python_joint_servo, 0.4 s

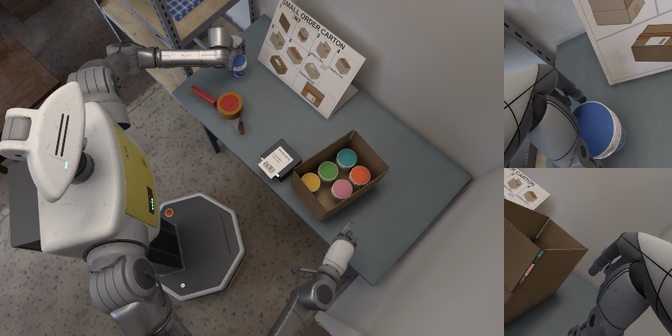R joints 19 57 -51 96 -16 2 69, 626 -232 200, 40 34 -85, 65 55 52, 52, tips 11 4 134, 16 98 136, 7 47 80, -11 43 71. L joints -4 49 -11 95 22 -68 68, 474 592 82, -10 -15 -98, -62 -77 18, 65, tips 10 4 134, 17 -107 136, 7 -47 80, -11 -43 71. Torso joints 901. Base. Camera 389 -329 1374, 1 32 -95, 96 -25 -7
right.servo_j([0.339, 0.987, -0.894, 1.668, -0.285, 0.031, 1.212])
right.gripper.move(0.052)
right.move_thumb(0.011, 0.004, 0.134)
right.move_index(0.016, 0.098, 0.136)
right.move_middle(0.007, 0.047, 0.080)
right.move_ring(-0.011, 0.043, 0.071)
left.servo_j([-0.072, 0.851, -0.198, 1.651, 0.387, -1.189, 1.190])
left.gripper.move(0.065)
left.move_thumb(0.010, 0.004, 0.134)
left.move_index(0.017, -0.107, 0.136)
left.move_middle(0.007, -0.047, 0.080)
left.move_ring(-0.011, -0.043, 0.071)
torso.move(0.901)
base.move(0.000, 0.000, 0.000)

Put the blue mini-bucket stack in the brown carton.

right.move_middle(0.007, 0.047, 0.079)
right.move_ring(-0.011, 0.044, 0.071)
left.servo_j([-0.070, 0.838, -0.205, 1.630, 0.371, -1.169, 1.192])
left.move_ring(-0.011, -0.043, 0.070)
